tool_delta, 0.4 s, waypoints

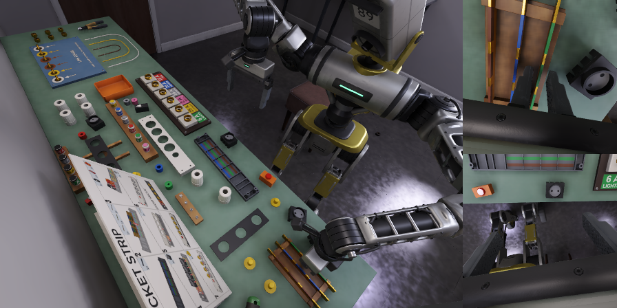R 84 437 569, 0 100 0, -78 0 62, 110. L 276 667 160, 1 100 0, 78 0 63, 20. Base. Camera 696, 7 79 61, 100 -9 0

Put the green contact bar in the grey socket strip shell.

R500500500 L500500502500500500480
